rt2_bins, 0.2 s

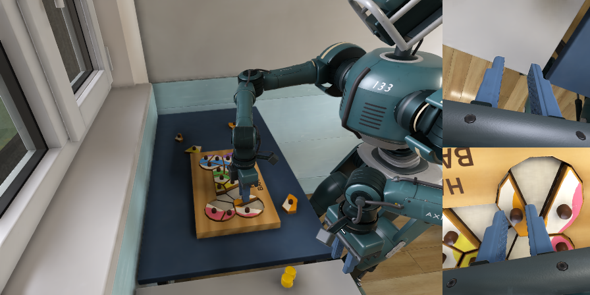R 469 4 52, -1 1 -100, -1 100 1, 22. L 347 316 105, -1 0 -100, 5 -100 0, 28. Base. Camera 679 622 656, -19 -82 -55, -97 25 -4

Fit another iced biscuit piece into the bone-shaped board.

0 131 119 142 129 130 139 190 128 128 128 128 128 128 190 128 128 128
